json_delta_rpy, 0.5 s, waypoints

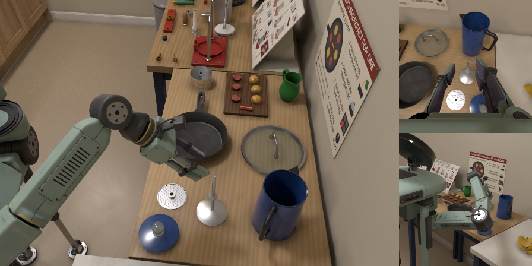R 708 -113 220, 70 -3 -71, -4 -100 0, 44. Base. Camera 677 -588 868, 5 66 -75, 100 -6 1

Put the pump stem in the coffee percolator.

{"arm": {"position": {"x": 40.1, "y": -11.3, "z": -51.1}, "rotation": {"roll": 0.1, "pitch": 0.2, "yaw": 0.2}}}
